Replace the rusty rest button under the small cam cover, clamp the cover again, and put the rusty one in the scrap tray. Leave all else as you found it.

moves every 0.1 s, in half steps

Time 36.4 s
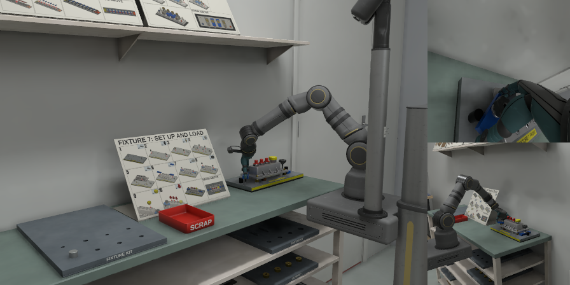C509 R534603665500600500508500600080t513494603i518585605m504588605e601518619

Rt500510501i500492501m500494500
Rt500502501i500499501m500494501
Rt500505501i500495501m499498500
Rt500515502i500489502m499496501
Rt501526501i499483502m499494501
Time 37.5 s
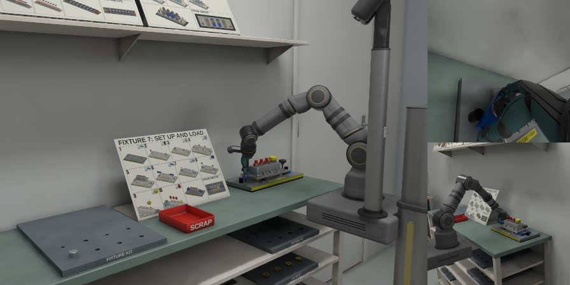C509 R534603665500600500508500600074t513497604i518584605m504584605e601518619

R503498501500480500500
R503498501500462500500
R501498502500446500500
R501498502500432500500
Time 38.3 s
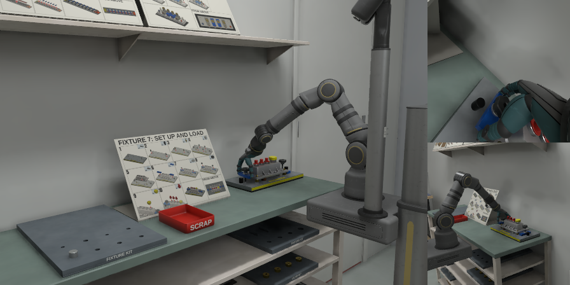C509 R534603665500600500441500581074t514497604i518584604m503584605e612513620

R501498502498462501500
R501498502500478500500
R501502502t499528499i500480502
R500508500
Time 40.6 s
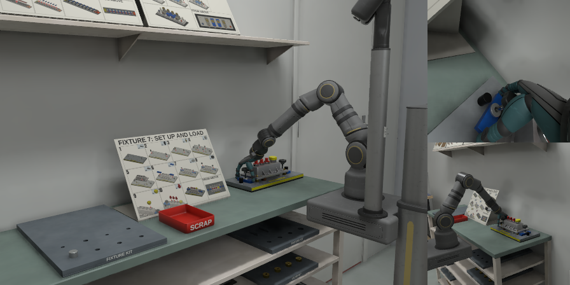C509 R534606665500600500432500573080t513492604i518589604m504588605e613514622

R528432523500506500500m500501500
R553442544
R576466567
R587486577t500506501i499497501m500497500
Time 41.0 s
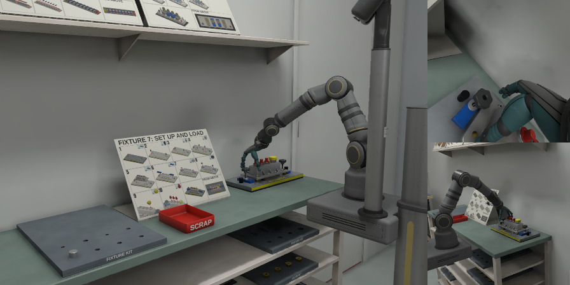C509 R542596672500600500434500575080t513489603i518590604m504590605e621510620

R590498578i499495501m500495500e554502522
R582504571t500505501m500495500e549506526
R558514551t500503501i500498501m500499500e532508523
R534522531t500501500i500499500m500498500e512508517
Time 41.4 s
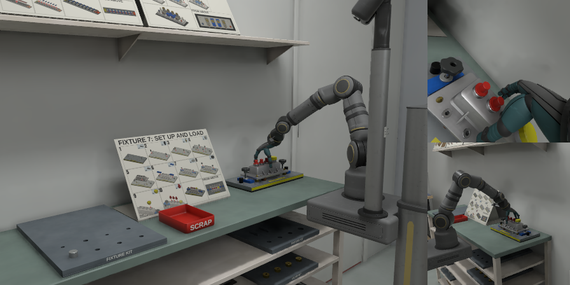C509 R557596685500600500434500575077t513495604i517585605m504585605e630510624

R512520512e500506511
Re500502504
R501502502500502500500t500499500
hold
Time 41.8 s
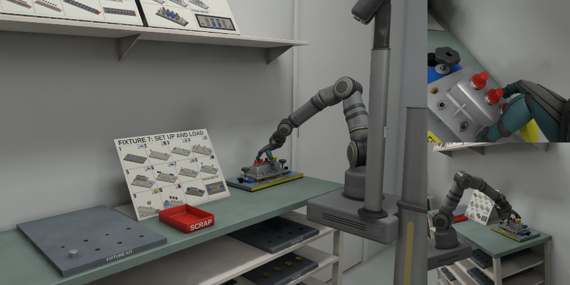C509 R559599686500600500434500575076t513495604i517584605m504584605e630511626

hold
R500498500
R499498498t500504500i500497500m500497500
Rt500506500i500495500m500495500
Ri500495500m500495500
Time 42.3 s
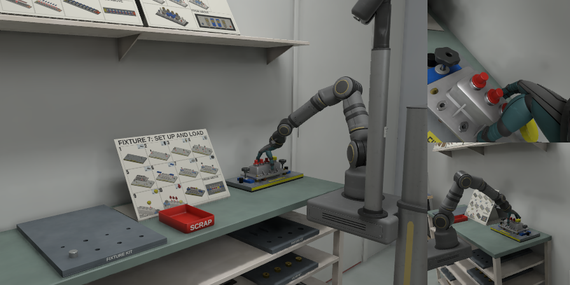C509 R559599686500600500434500576071t513498604i517581605m504581605e630511626

Rt500505500i500495500m500495500
Rt500506500i500495500m500495500
Rt500506500i500495500m500495500
Rt500506500i500495500m500495500
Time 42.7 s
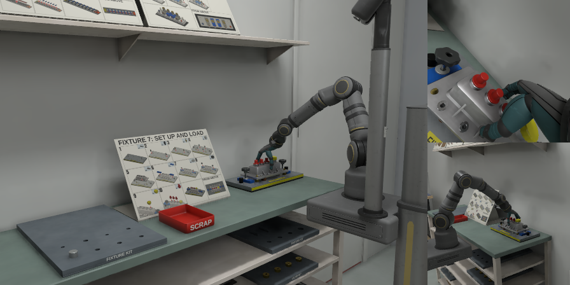C509 R559599686500600500434500576058t513504604i517575605m504575605e630511626

Rt500505500i500495500m500495500
Rt500505500i501500500m499500500
Rt500501500i500499500m499500500
Rt501513499i500491500m500496499
Rt501526496i499482499m500490499
Rt502534492i499476497m501487498
hold
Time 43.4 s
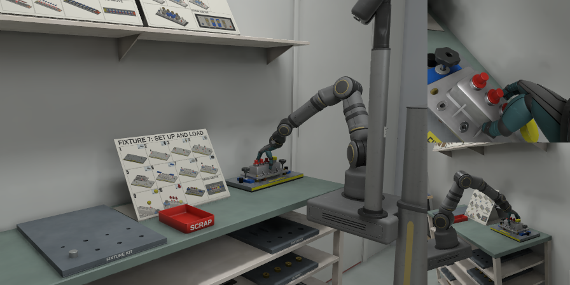C509 R559599686500600500434500576050t513510605i517572605m504572605e630511626

Rt503534491i500476496m500486498
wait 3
R501488502
R500476500
R501466502
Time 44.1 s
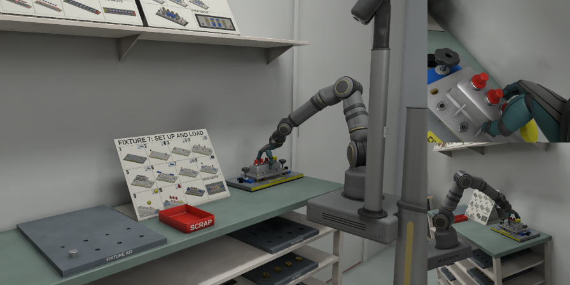C509 R559598686500600499434501576050t513510605i518572605m503572605e630511625

R504464498
R515470485
R529482467
R541490453
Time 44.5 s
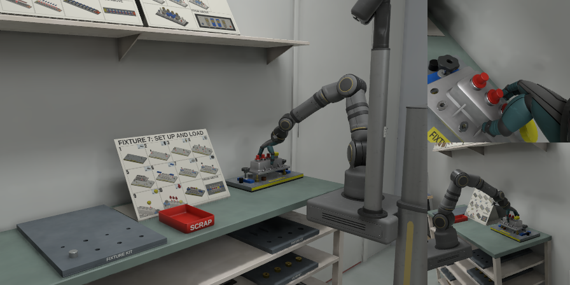C509 R561593683500600500434500575050t513510605i518572605m503572605e633508621

R546496447
R546496447
R542496446
R522496451
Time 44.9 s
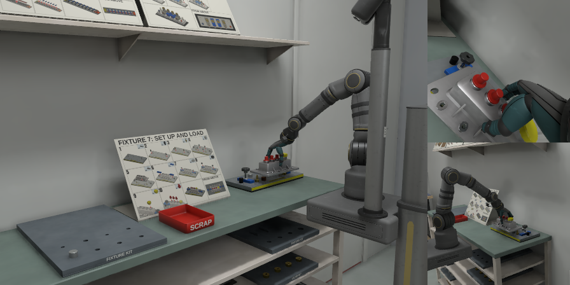C509 R569592673500600500434500576050t513509605i518572605m503572605e635504608

R496498451
R467498451
R447498445e480500480
R430496435e488502497
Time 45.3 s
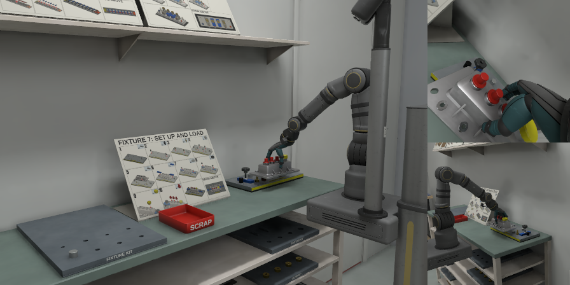C509 R565593663500600500434500575050t513509605i518572605m503572605e631502599

R421496426e493502510
R421494415e489502509
R426496408e489502509
R436496401t501534491m501487498e486502504
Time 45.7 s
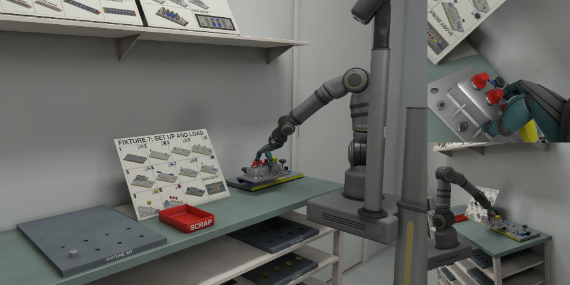C509 R551593648501600500434500575050t513509605i518572605m503572605e629502600

R445496395e486502502
R454496391e485504505
R458498390e482506513
R458498390e475510522
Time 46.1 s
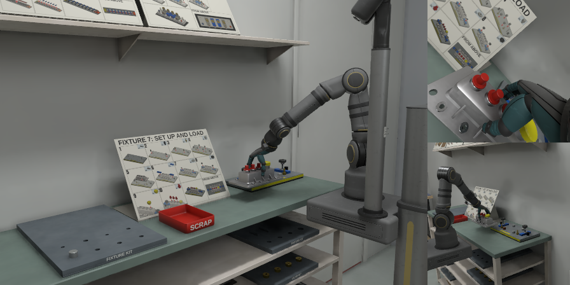C509 R542593627500600500435500576050t512510605i518572605m504572606e627503602

R458498392
R463506403
R470518417
R480538445
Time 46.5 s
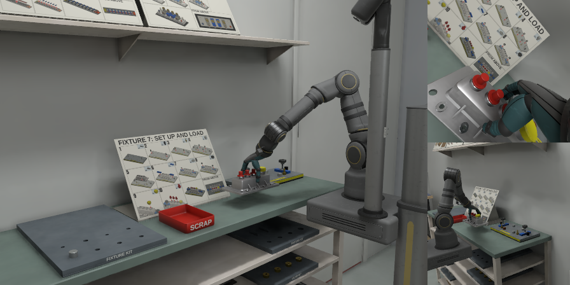C509 R535595608500600500435500576050t512510605i518572605m504572606e619506608

R490550472t504534491m500486497
R499554492
R502546499
R503534501
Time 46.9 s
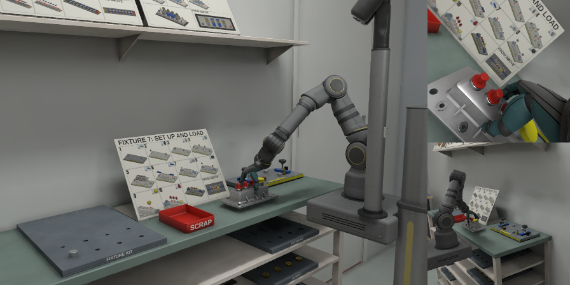C509 R533605605500600500435500576050t513509605i518572605m504572606e610510612

R503520501
R503508501
hold
R501498502500498500500
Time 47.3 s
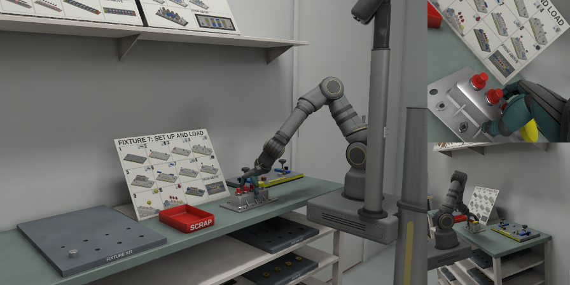C509 R533608605500600500434500575050t513509605i518572605m504572605e608512613

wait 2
R501500502t502527494i499482497m500490498
Rt500509500i499494500m500497500
Rt500499500i500501500m500501500
Rt500499500i500501500m500501500
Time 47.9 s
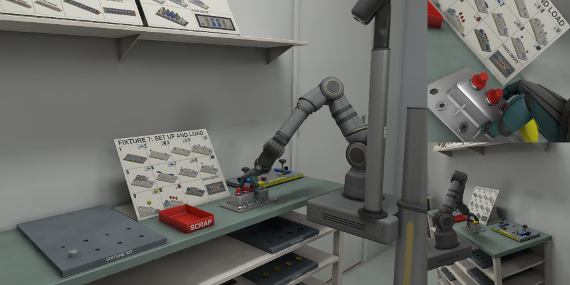C509 R533608605500600500434500575052t513508605i518572605m504573606e608512613

R503498501t500499500i500502500m500502500
Rt500498500i500502500m500502500
Rt500494499i500506500m500506500
R501494502t500489499i500511500m500511500
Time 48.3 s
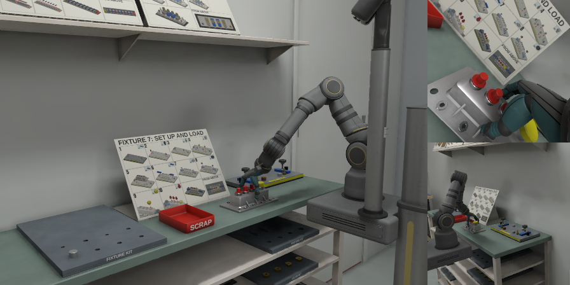C509 R533608605500600500434500575058t513505605i518576605m504576606e608512613

R501470502t500489500e516490497
R500442504t499504500i500498500m499496500
R500414511t499513500i500489500m499489500
R502404523500502500500t500511500
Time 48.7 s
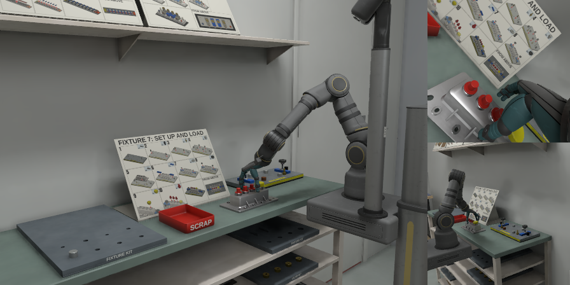C509 R533599605500600500434500575062t513503605i518578606m503578606e614508610

R501428556t500509499i500491499m500489499
R499462592t500504500i500490500m500495500
R504488617500502500500t500505500i500496500m500495500e522502521
R511496624500504500500t500504500i500495500m500495500
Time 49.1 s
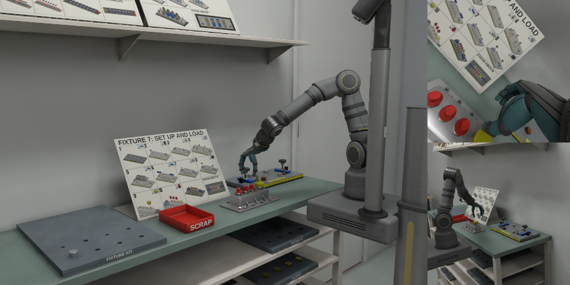C509 R533589619500600500435500576044t513511604i518567606m503569605e622505608

R524500623500504500500t500504500m500498500
R535500618500506500500t501514498i500490499m500495499
R544500614500506500500t500502500i500498500m500498500
R548498612500508500500t500498500m500499500
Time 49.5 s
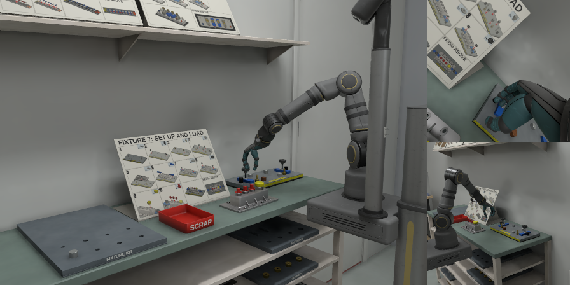C509 R539589642500600500437501578029t513520604i518561605m503564605e626506611

R553500610500510500500e525502517
R559500607500510500500i500502500e526502519
R561506598500512500500e525502517
R558512581502512499500e520504515
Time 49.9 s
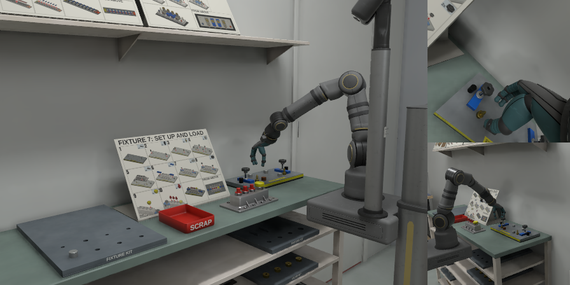C509 R549590661500600499442501582037t513514604i518564605m503564605e631506615

R541532554
R524548529
R509560511
R502564504
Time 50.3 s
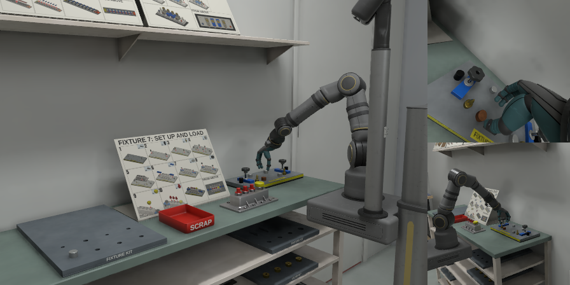C509 R555597669501600500445501584038t513514604i518565605m503565605e631508619

R500562500
R500554500
R500534500
hold
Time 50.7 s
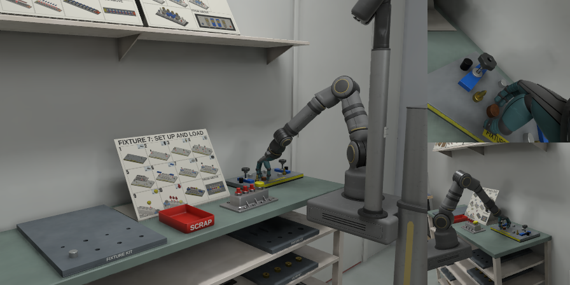C509 R555608669501600500445501584038t513514604i518565605m503565605e627511624

hold
hold
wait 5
Rt500505500i500495500m500495500
hold
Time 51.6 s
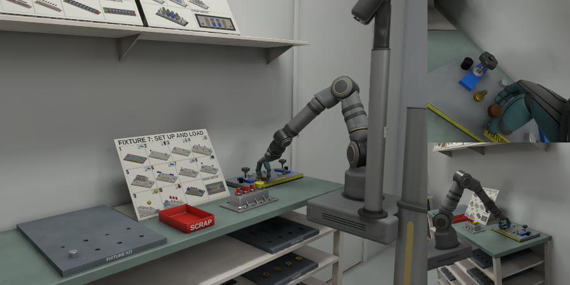C509 R555608669501600500445500584037t513515604i518564605m503564605e627511624

Rt500505500i500495500m500495500
Rt500504500i500495500m500495500
Rt500504500i500495500m500495500
Rt500504500i500495500m500495500
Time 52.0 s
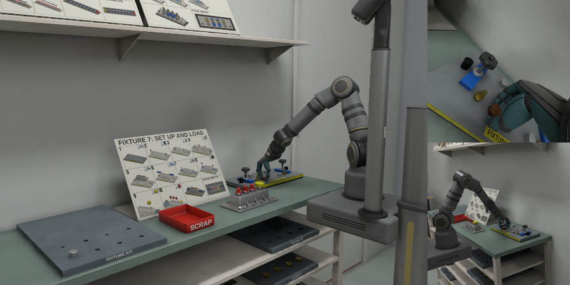C509 R555608669501600500445500584024t513520604i518557605m503557605e627511624

Rt500504500i500495500m500495500
Rt500504500i500495500m500495500
Rt500504500i500499500m500495500
Rt499500500i500498500m500499500
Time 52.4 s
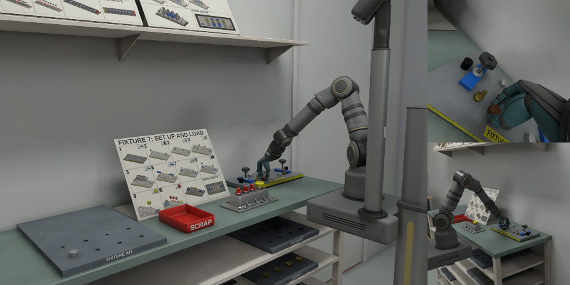C509 R555608669501600500445500584017t513524605i518554606m503552606e627511624

Rt500506498i500495498m500498498
Rt501512497i499490497m500496498
Rt502516495i499488496m501494497
hold
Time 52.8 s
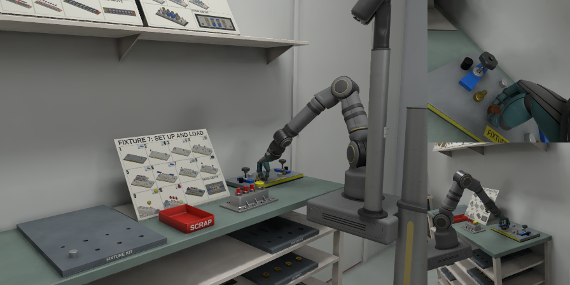C509 R555608669501600500445500584015t513525604i517553605m503552605e627511624

R501498502i500488496m501494498
Rt501515495
Rm500494498
hold
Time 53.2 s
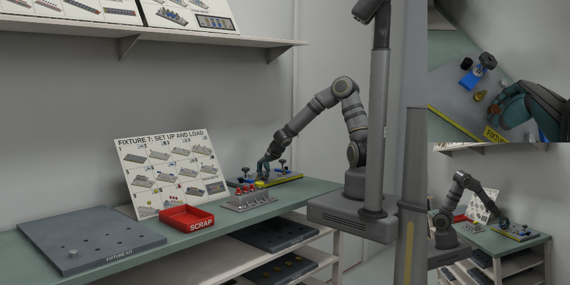C509 R555608669501600500445500584014t513525604i519552605m504552605e627511624

hold
R500488500
R500476500
R500462500
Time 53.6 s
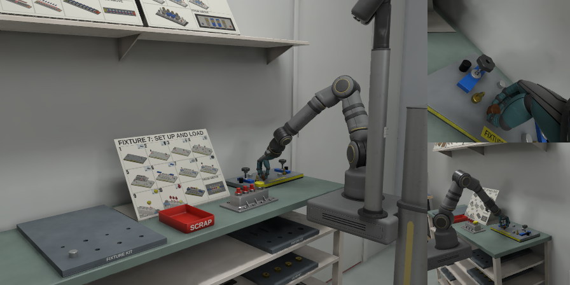C509 R555605669500600500445500584014t513525604i519552605m503552605e627510623

R500452500
R498428496
R492410488e524478455
R475418459500494500500e515480454
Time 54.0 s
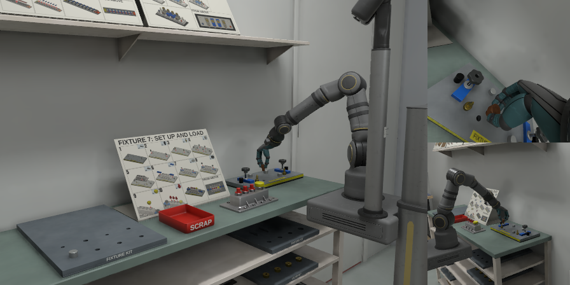C509 R554591667500600500445500584014t513525604i519552605m503552605e631507616

R457444427500486500500
R443472405498482501500
R437488397498480501500
R436496395500480500500t503515495
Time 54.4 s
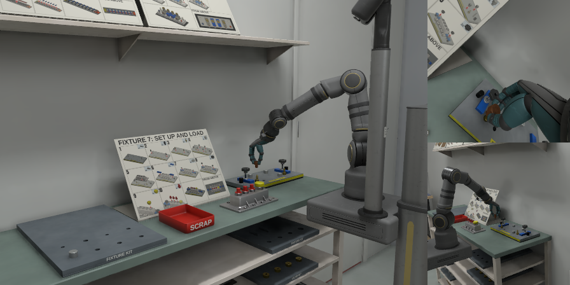C509 R543586650500600500436500577014t513525604i519552605m503552605e630504609

R436500395500480500500
R437500397500482500500e472508517
R437500397498482501500
R437498397498482501500
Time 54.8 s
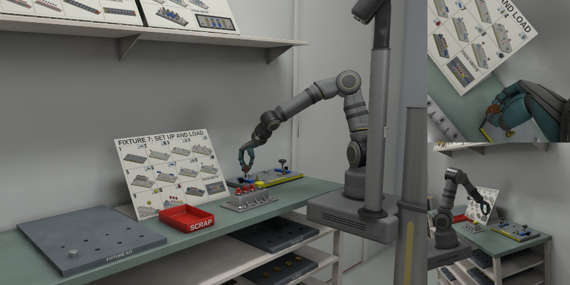C509 R531586630500600500427500569014t514525604i519552605m504552605e624505611

R436500395498480501500
R436500395498480501500
R436500395500482500500e439526516
R438498396501482502500e435530511
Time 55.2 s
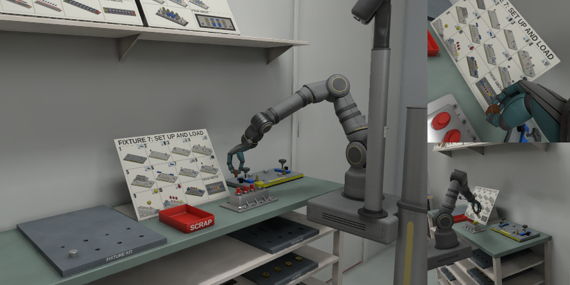C509 R519586610501600500419501559014t514525604i519552605m504552605e614509614

R438498396501482502500
R438498396498480501500
R437500397498480501500
R437504397498480501500
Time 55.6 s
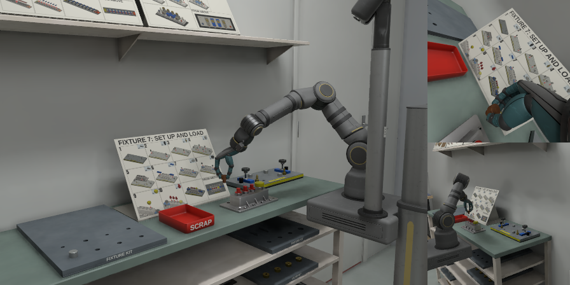C509 R507586590501600500413501549014t514525604i519552605m504552605e601516614

R441512402499482503500
R453532420501486502500
R469554446501490502500e451544483
R483572472
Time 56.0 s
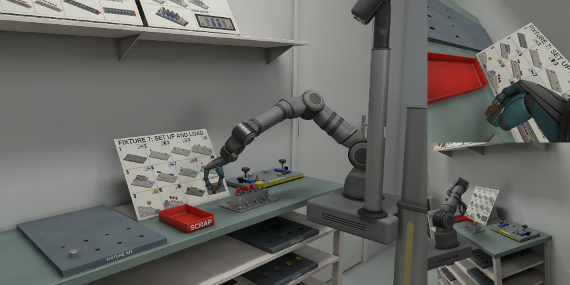C509 R499594576501600501409500541014t514525604i519552605m504551605e589524608

R494580492
R500576500
R502566504
R502546504
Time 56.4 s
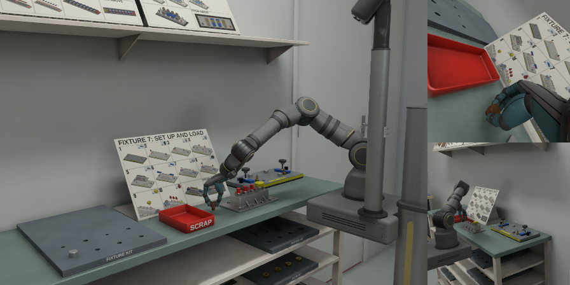C509 R498607575500600500409500541014t514525604i519552605m504551605e584530607

R501528502
R503514501
hold
hold
R501498502
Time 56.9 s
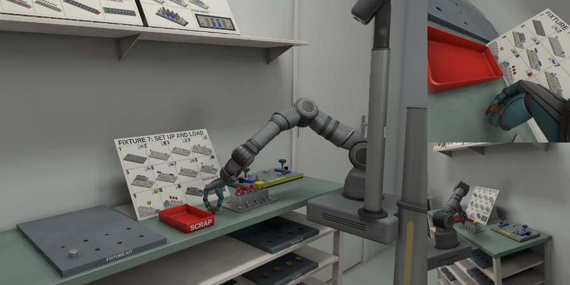C509 R498610575500600500409500541014t514525604i519552605m504551605e583531607

hold
Rt501512497i499491498m500496499
Rt500504499i499497499m500499499
Rt500499500i500501500m500501500
R501500502t500499500i500501500m500501500
Rt500498500i500502500m500502500
Rt500498500i500502500m500503500
Rt500494500i500507500m500507500
